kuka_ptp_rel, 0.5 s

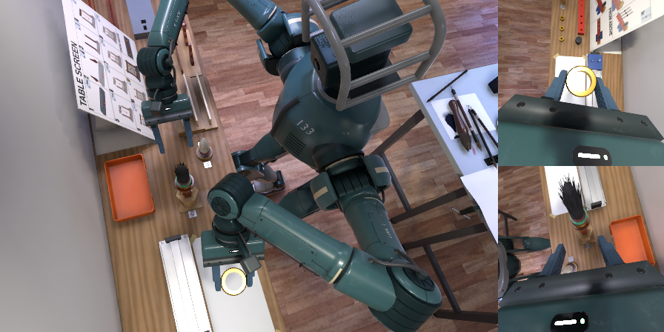R joints 128 36 -118 107 -38 48 -40, 420 -20 223, 0 61 -79, 100 -1 -1, 61. L joints 157 45 -133 115 -77 109 127, 378 339 305, 11 60 -79, 98 -17 0, 51. Torso joints 303. Base. Camera 423 352 986, -20 -32 -92, -95 30 10

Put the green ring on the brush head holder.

R: PTP_REL {A1 -1.70, A2 -5.79, A3 0.24, A4 -1.56, A5 -0.57, A6 -3.98, A7 2.49}
R: GRIP(58.4)
L: GRIP(41.1)
